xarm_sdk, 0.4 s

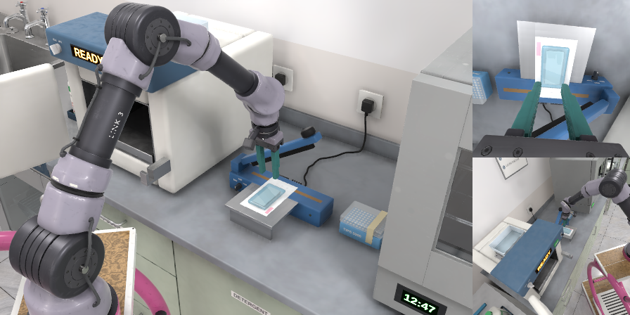R 691 306 153, 10 10 -99, -70 71 0, 33. Camera 471 -834 961, 10 83 -55, 99 -12 -1
arm.set_servo_cartesian([690.8, 305.8, 152.9, -179.9, 7.8, -135.3])
arm.set_gripper_position(354)

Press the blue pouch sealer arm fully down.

arm.set_servo_cartesian([715.1, 309.8, 251.2, -179.8, 15.7, -135.4])
arm.set_gripper_position(50)
